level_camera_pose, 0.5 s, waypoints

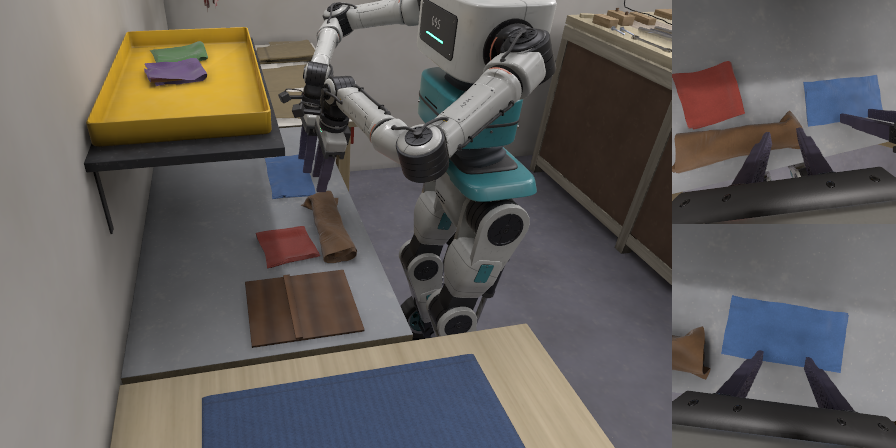R -81 714 1372, -14 99 -3, -21 0 98, 75. L -32 658 1166, -18 97 18, -21 -21 96, 46. Base. Camera 756, 1 56 83, 100 -1 0
R480679593486599497479500598075 L492664542482597518479479596046 B500500500

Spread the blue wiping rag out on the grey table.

R479685592486599497480500598075 L492664542482597517480479596046
